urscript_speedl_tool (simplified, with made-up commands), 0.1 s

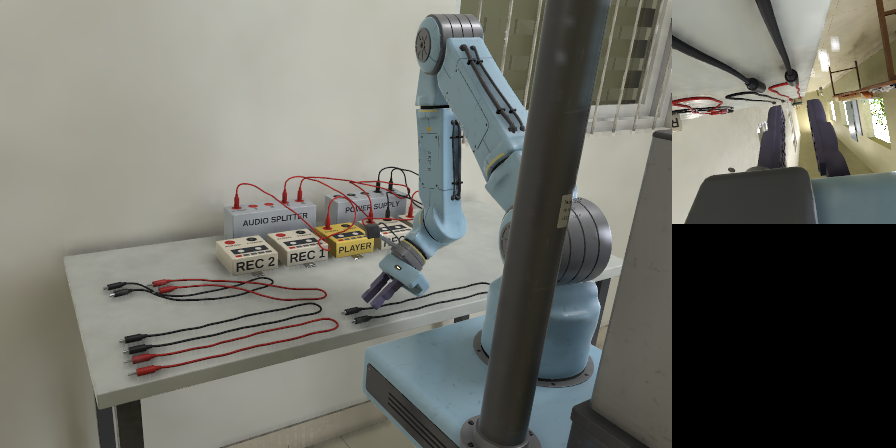R 86 476 946, -67 64 -38, 48 -2 -88, 20. Base. Camera 519, 2 33 94, 100 -5 0

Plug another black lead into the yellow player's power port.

speedl(in_tool([0.041, 0.007, 0.068, 0.00, 0.00, 0.00]), a=5)
rq_move(184)
set_base([0.000, 0.000, 0.00])
